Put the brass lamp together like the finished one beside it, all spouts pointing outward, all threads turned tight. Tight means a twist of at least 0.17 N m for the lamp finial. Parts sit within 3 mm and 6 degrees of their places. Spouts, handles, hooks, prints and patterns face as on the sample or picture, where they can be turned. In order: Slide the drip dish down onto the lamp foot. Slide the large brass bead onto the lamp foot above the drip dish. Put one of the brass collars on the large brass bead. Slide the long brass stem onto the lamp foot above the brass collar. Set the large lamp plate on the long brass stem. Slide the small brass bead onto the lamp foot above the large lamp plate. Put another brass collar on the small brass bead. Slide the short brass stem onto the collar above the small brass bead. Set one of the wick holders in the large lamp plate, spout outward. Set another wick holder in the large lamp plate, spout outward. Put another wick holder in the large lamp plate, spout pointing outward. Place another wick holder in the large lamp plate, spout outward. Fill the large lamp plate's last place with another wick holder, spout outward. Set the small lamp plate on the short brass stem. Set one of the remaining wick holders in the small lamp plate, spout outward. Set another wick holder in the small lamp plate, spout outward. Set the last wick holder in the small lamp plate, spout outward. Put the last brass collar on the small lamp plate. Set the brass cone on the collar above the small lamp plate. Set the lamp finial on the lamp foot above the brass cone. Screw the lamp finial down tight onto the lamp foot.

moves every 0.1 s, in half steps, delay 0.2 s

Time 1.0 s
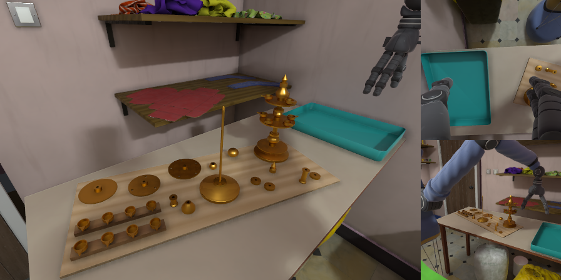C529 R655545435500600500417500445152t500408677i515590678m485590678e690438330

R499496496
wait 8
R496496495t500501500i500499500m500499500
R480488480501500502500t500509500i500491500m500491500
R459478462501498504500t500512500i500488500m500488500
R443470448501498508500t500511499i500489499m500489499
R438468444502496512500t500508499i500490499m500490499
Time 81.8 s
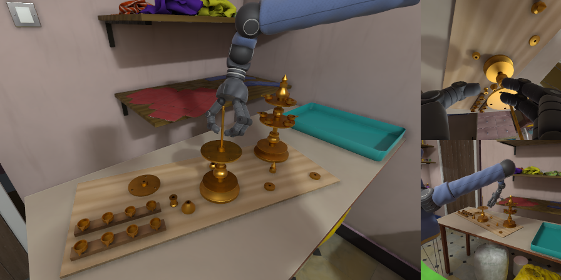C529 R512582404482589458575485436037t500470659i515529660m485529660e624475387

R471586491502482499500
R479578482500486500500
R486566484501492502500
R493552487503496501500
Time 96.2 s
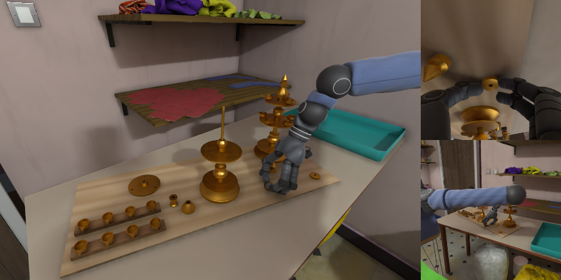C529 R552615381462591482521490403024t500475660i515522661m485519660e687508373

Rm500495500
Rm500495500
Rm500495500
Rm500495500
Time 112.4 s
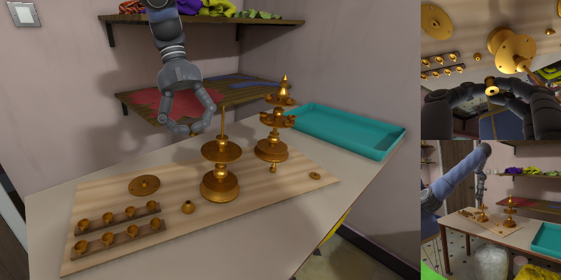C529 R494555369517590459598481500005t500483659i515514660m485508658e582442367

R546428516501566502500e644518527
R554428521501564502500e645522520
R554446521500546500500
R545480518499520498500
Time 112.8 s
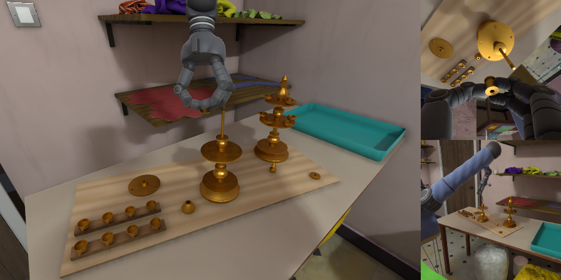C529 R502542373498590457589482458005t500483659i515514660m485508659e615445372

R523500511499506498500
hold
R501498497
Ri500486492m500499501
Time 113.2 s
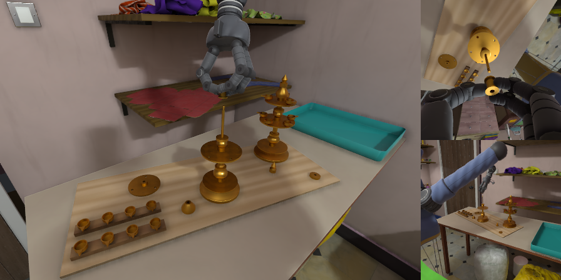C529 R510538377491590457581482444005t500483659i515514660m485508659e623447373

hold
hold
R500506500
R503514503
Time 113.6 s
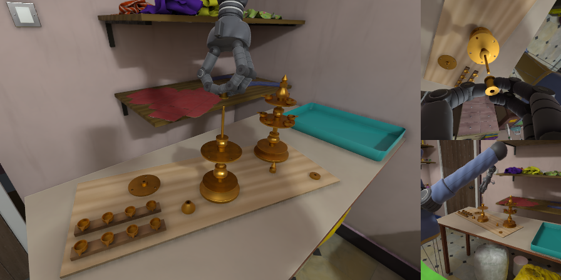C529 R510538377491590457581481445005t500483659i515514660m485507660e624447373

R503518503
R502516499
R498514494
R497512491
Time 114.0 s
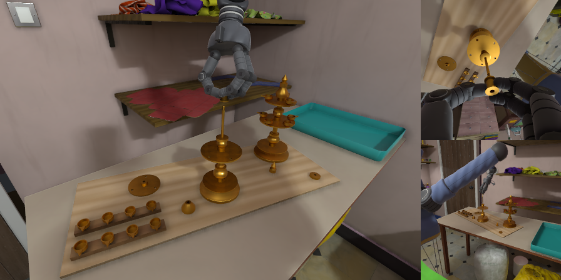C529 R511542378492590457581481445005t500483659i515514660m485507660e624449374

R497508491
R498504494
R499502498
R499502498
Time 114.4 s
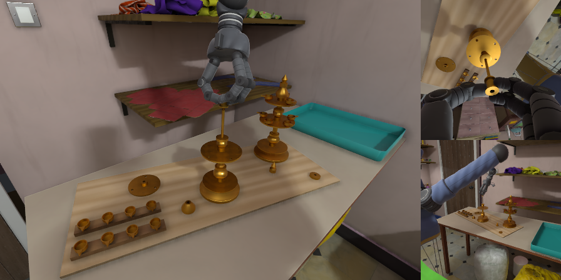C529 R510545377492590457581481445005t500483659i515514660m485507660e624450375

hold
hold
hold
R501514496
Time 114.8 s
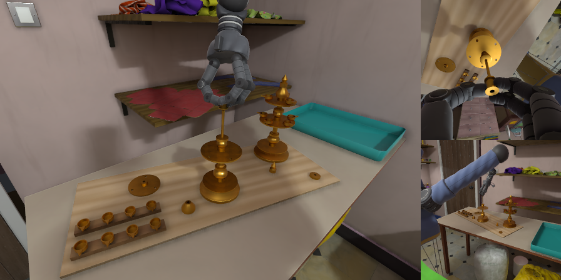C529 R510545377492590457581481445005t500483659i515514660m485507660e624451375

R501536496
R499556498498500501500
R499564498494500502500e498540524
R499560496
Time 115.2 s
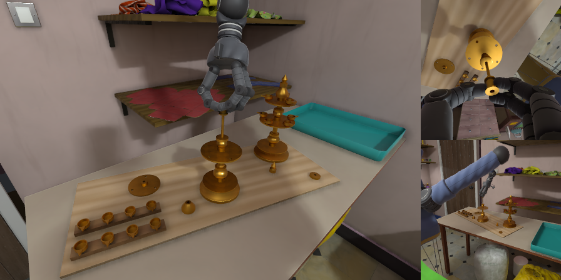C529 R510553377492590457581481445005t500484659i515514660m485507660e624455378

R501550496
R501536497
R499524498
R499510496
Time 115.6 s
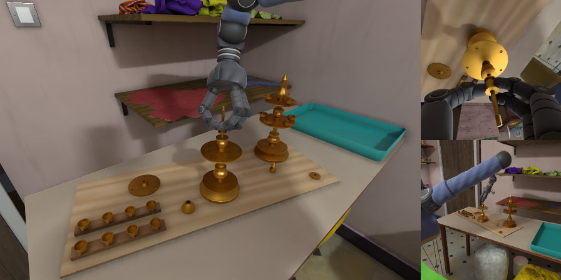C529 R511565377491589455581480445005t500484659i515514660m485507660e624462382

Ri500485491
R499498498
hold
hold
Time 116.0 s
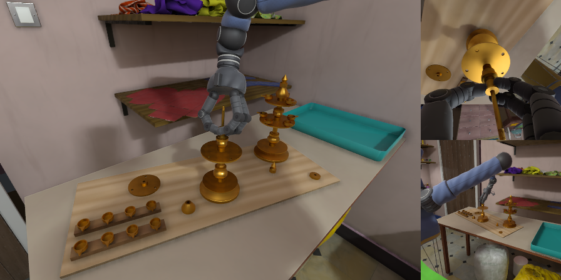C529 R510566377491589455581481445005t500484659i515514660m485507660e624463382

hold
Rt500506497i500492496m500500499
Rt500499500i500499500m500499500
Rt500498500i500501500m500502500
Rt500497500i500503500m500503500
Rt500496500i500504500m500505500
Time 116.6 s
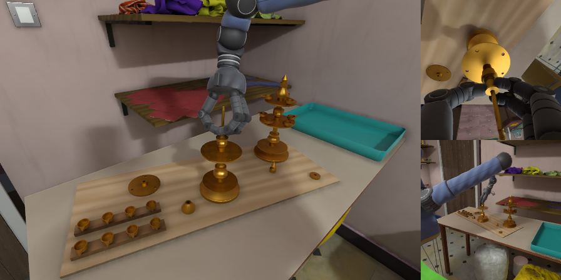C529 R510566377491589455581481445006t500482659i515515661m485508660e624463382

Rt500493500i500508500m500513500
Rt500489501i500512500m500518499
Rt500493500i500509499m500516499
Rm500508500
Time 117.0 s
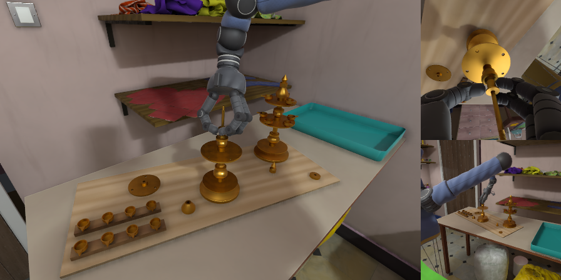C529 R510567377491589455581481445023t500475659i515522661m485519660e624463382

Ri500501500
hold
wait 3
R505482502
R510466509
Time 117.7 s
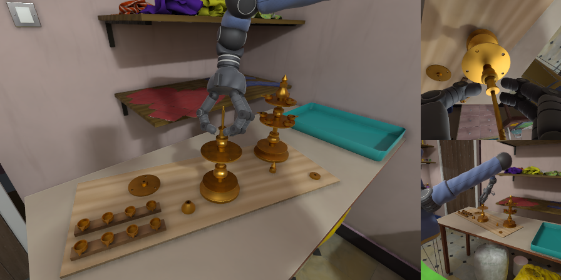C529 R510566377491589455581481445034t500471659i515527660m485527660e624463382

R512454517
R513450519
R512454517
R511464513
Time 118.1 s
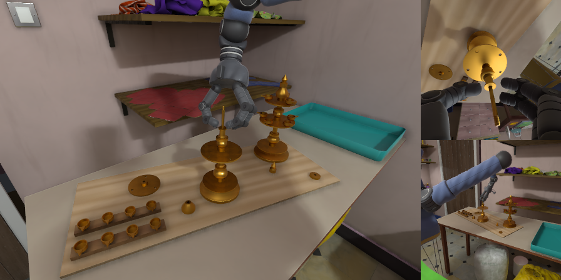C529 R513558381490589455581481445033t500471659i515527660m485527660e626459380

R505478507e493484492
hold
hold
hold
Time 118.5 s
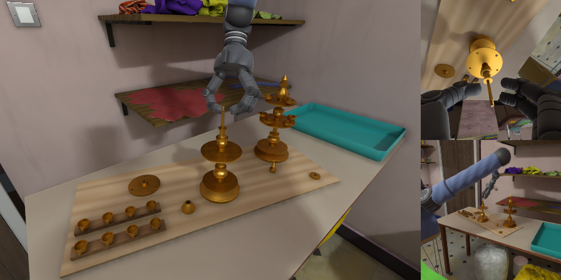C529 R515553383491589455581481445033t500471659i515527660m485527660e626455378

hold
Rt500493507i500507507m500507507
Rt500475517i500527517m500527517
Rt500451519i500549519m500548519
Rt500452511i500553510m500553510
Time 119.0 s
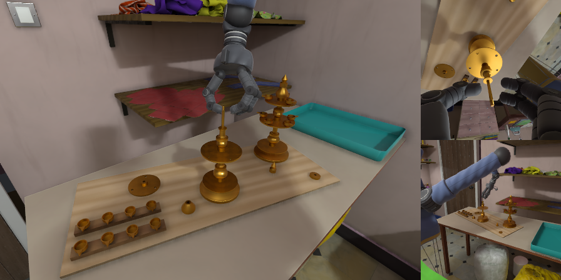C529 R515553383491589455581481445041t500467663i515531665m485531664e626455378

Rt500466502
Rt500481497i500517497m500518497
Rt500490498m500506499
hold
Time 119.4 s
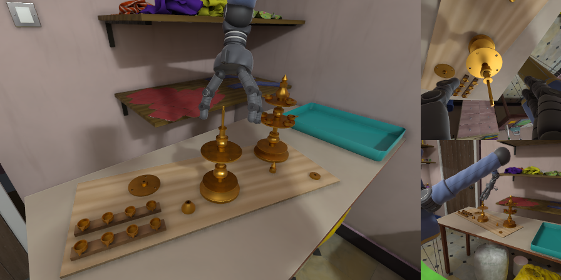C529 R515553383491589455581481445149t500415679i515587679m485587679e626455378

Rt500504500i500496500m500495500
R499490498t500512500i500488500m500488500
R500482500i500488500m500489500
R491484493502506499500t500510499i500489499m500490499
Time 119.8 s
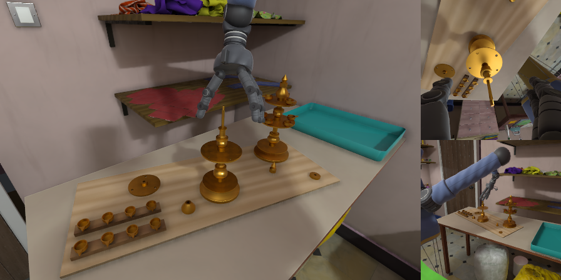C529 R515553383491589455581481445148t500414678i515584679m485584679e626455378

R481492481502512499500t500507499i500489499m500489499
R475502473504520499500t500506500i500489500m500489500
R472512468506526498500t500506500i500488500m500488500
R470516468506532498500t500507500i500487500m500487500
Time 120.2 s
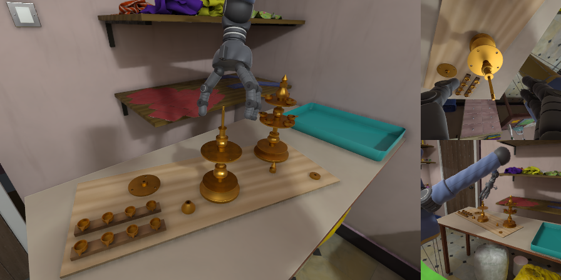C529 R512551381489589457578481440124t500424677i515571678m485572678e627457378

R467518467508534497500t500508500i500488500m500488500
R468516469508536499500t500508500i500488500m500488500e512524511
R468516471508536497500t500508500i500487500m500488500e507518508
R472514474506536498500t500509500i500488500m500488500e498516507
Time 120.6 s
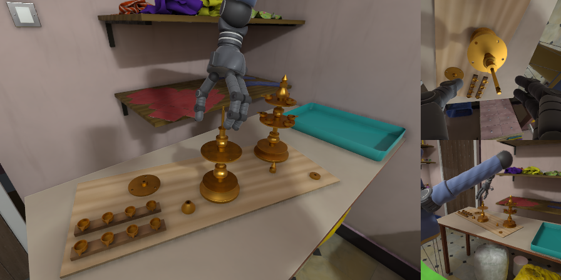C529 R505555375482592465560483422102t500433677i515556678m485557678e630462381

R470516477505536496500t500509500i500488500m500488500
R471516478505536496500t500510500i500488500m500488500
R471516478507534495500t500510500i500488500m500488500
R473516478507534495500t500511500i500488500m500488500
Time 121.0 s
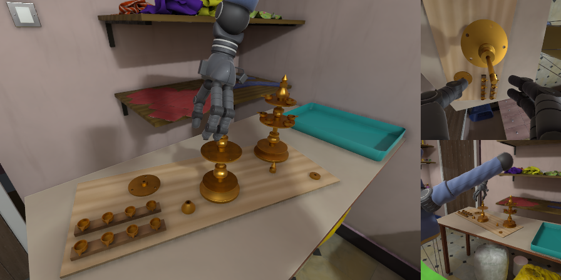C529 R498560371477594476536485408077t500443677i515542678m485543678e627464382

R472516480504536494500t500512500i500488500m500488500
R472516480504536494500t500512500i500495500m500495500
R472518482504536492500t500512500i500495500m500495500e458496500
R473518484504536492500t500513500m500497500e453494500
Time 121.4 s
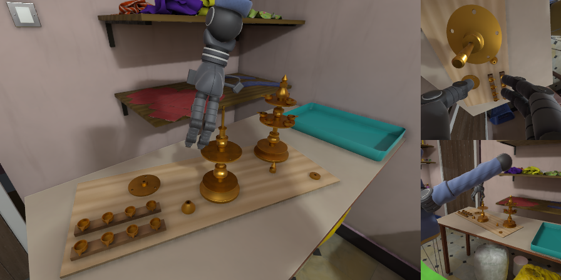C529 R492564367476596486509488401049t500457677i515528678m485529678e620465383

R473518484504536492500t500501500i500499500m500499500e454498502
R475520483504534492500t500508497i500493498m500492498e449500501
R476524485502534493500t500504500i500499500m500499500e447504500
R476524487502536493500t500510498i500495499m500495499e449506501
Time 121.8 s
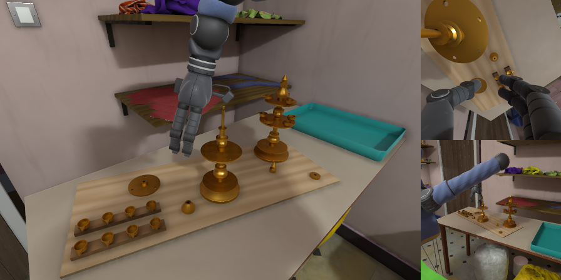C529 R486568364479598495481491402036t500467677i515525678m485526678e608463383

R478526487501536491500t500518494i500488496m500488496e445508500
R478526487501536491500t500501500i500500501m500499500e445508500
R478528487499534492500i500506502m500505502e447512500
R478528487499534492500t500491504e447516500
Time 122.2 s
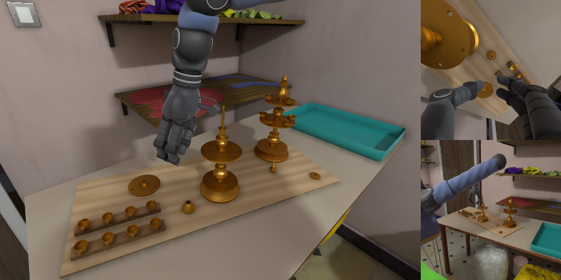C529 R481575362485599501452494413011t500482673i515516675m485516675e596464383

R479530488500536494500m500505501e449518499
R477530489500536494500
R476532487497536492500
R471532485497536492500
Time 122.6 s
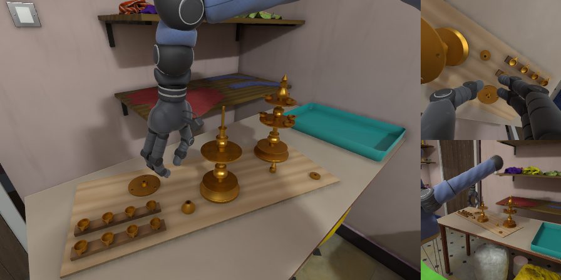C529 R476582360492600503430496429029t500474676i515525678m485525678e584467382

R469532484497534492500
R469530484497532492500
R469528485496528495500e452524496
R472528487497522497500
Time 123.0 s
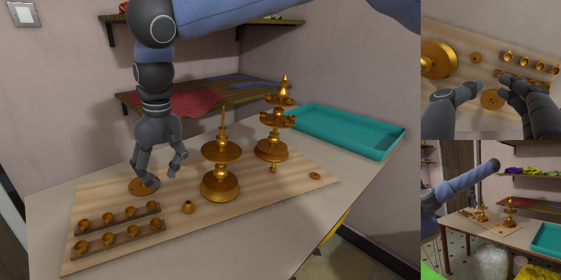C529 R470590357498600501414499450029t500474677i515525678m485525678e571472382

R477526489499516498500
R484526491500510500500
R489524493
R494522494
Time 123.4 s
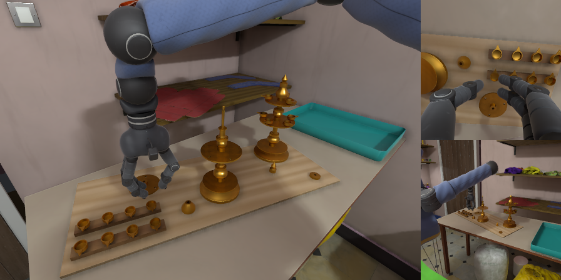C529 R465596356500600500408500461029t500474677i515525678m485525678e564477381

R496520495
R499510496
hold
R499496498500500500500
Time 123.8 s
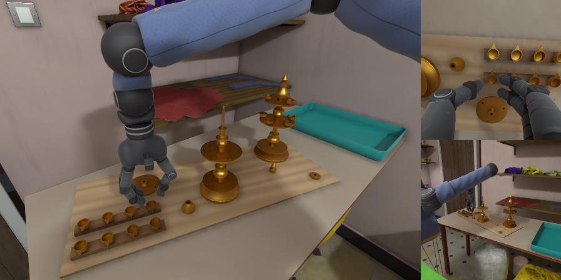C529 R464601355500600500408500462029t500474677i515525678m485525678e562480382

hold
R499502498
R499518498500498500500
R499534498500496500500
R499536498e491522503
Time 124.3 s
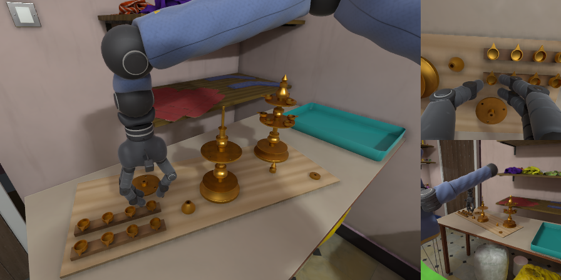C529 R464602355500600500408500462029t500474677i515525678m485525678e562481382

R501526496
R501510496
hold
R499498498
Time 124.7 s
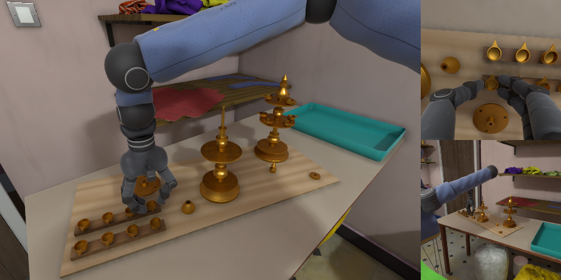C529 R464609355500600500408500460029t500474677i515525678m485525678e561484383

hold
R499498498
hold
Rt500505500i500495500m500495500
hold
Rt500505500i500495500
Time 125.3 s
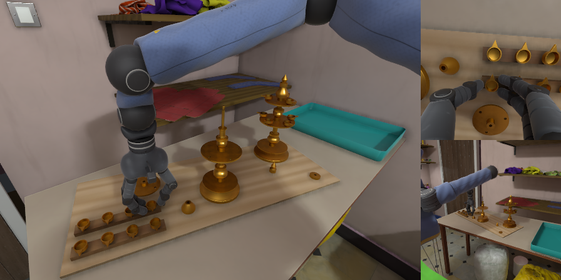C529 R464609355500600500408500460027t500474677i515524678m485524678e561484383

Rt500505500i500495500m500495500
Rt500499500i500495500m500495500
Rt500501500i500499500m500499500
Rt500505498i500497499m500498499
Rt500508497i500497498m500498498
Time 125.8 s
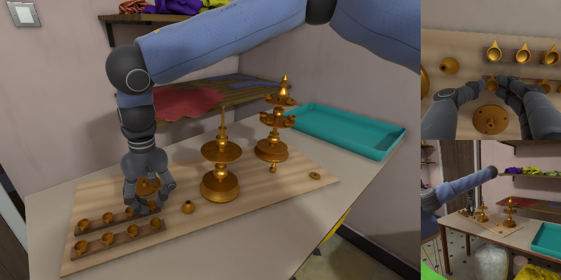C529 R464609355500600500408500460020t500477677i515519679m485519679e561484383

R499492498
R499482498t500507498i500496498m500496498
R499472498i500495499m500495499
R501470496t500506499
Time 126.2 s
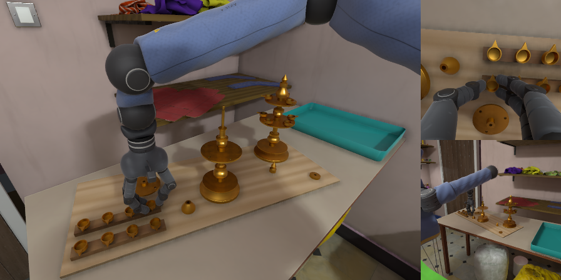C529 R464607355500600500408500460018t500479676i515520678m485520678e561484383

R501476496
R499488498
hold
hold
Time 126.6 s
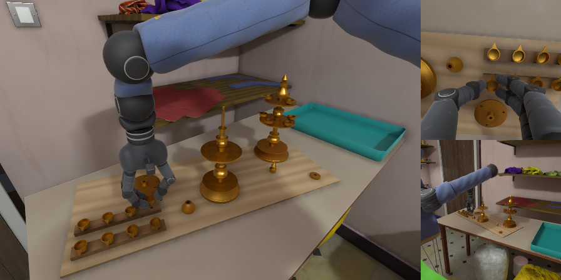C529 R464603355500600500408500460018t500479677i515520679m485520678e562481382

hold
R510472499
R524444502e532466499
R551430507500498500500e558456503
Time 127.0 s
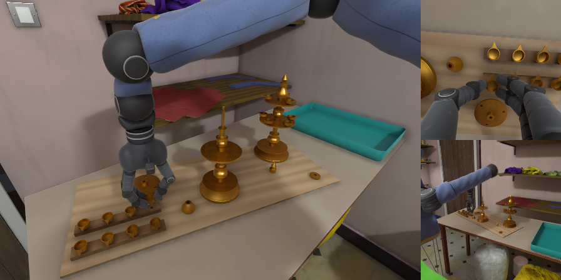C529 R465599356500600500408500460018t500479677i515520679m485520678e563480382

R574430510500496500500e582460509
R583430513500494500500e590462508
R584426515499494498500
R581426514499494498500
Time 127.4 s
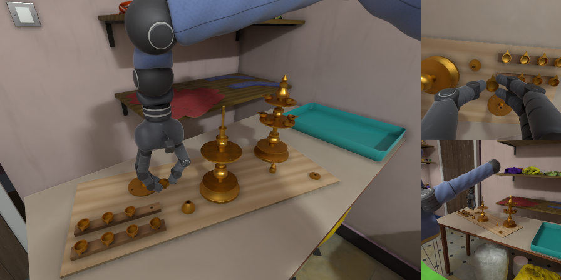C529 R479586358499600500409499458018t500479677i515520679m485520678e580470383

R581426514499494498500
R584428517e594466494
R585430519499496498500e596466489
R579430519501494497500
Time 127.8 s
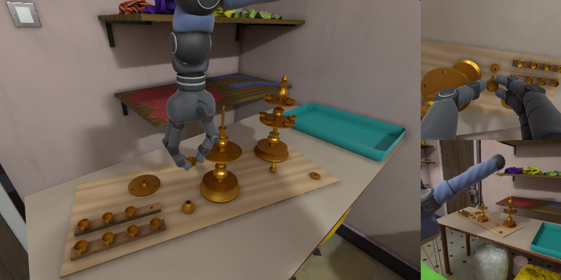C529 R499569362499600500411499454018t500479677i515520679m485520678e602462382

R568432518
R552458515499498496500e555472482
R538490510e536470481
R518502504e517482488
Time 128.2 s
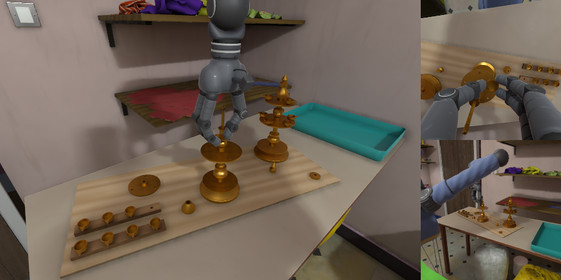C529 R512558365499600500412499452018t500479677i515520679m485520678e619455378

hold
hold
hold
R511518502502506499500e509492495
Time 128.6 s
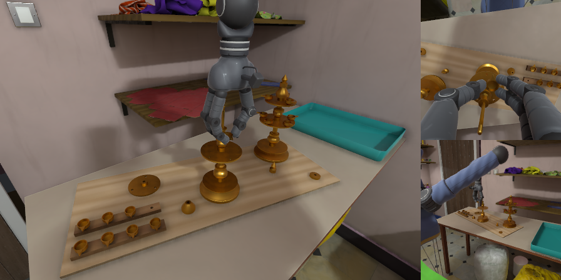C529 R515559366500600499413500452018t500479677i515520679m485520678e621452377

R520540508500512500500e516496497
R515546507500510500500e512514509
R509544501500506500500e503524516
R501534497
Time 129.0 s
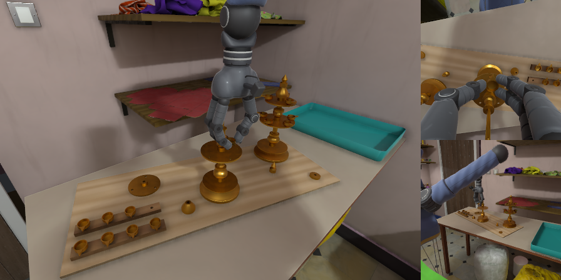C529 R518566368500600500410500457018t500479677i515520679m485520678e622452376

R499522498
R501514497
R501508497
R499504496
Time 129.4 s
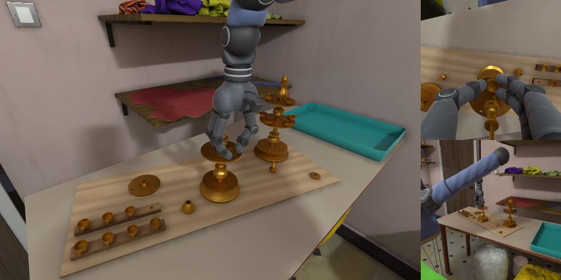C529 R518573368501600499409500458018t500479677i515520679m485520678e621455378

R499504496
hold
hold
hold
